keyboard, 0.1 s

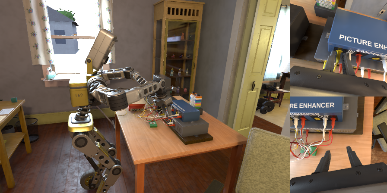R 147 429 1002, 32 93 20, 53 1 -85, 45. L 177 474 1229, 67 71 20, 29 0 -96, 20. Base. Camera 1409, 1 31 95, 100 -2 0

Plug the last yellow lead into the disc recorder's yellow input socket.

L> a7 r7 s2
